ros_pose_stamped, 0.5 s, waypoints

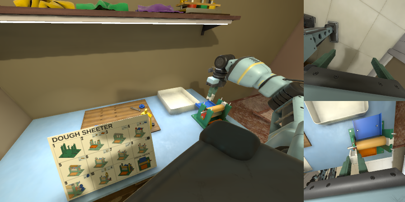R 346 -684 1086, -1 0 -100, -25 -97 1, 19. L 14 323 417, -1 0 -100, 2 100 0, 110. Base. Camera 106 -49 1443, 67 -46 -59, -57 -82 0
right_pose: {position: {x: 0.3464, y: -0.6838, z: 1.0862}, orientation: {x: 0.992, y: -0.124, z: -0.005, w: 0.003}}
right_gripper: {position: 0.0194}
left_pose: {position: {x: 0.0139, y: 0.3234, z: 0.4171}, orientation: {x: -0.009, y: -1.000, z: 0.002, w: 0.004}}
left_gripper: {position: 0.1100}
base: {forward: 0.0000, left: 0.0000, turn_left: 0.000}

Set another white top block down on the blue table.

right_pose: {position: {x: 0.3381, y: -0.6837, z: 1.0353}, orientation: {x: 0.992, y: -0.128, z: -0.004, w: 0.003}}
right_gripper: {position: 0.0135}
left_pose: {position: {x: 0.0138, y: 0.3235, z: 0.4171}, orientation: {x: -0.009, y: -1.000, z: 0.002, w: 0.004}}
base: {forward: 0.0000, left: 0.0001, turn_left: 0.000}
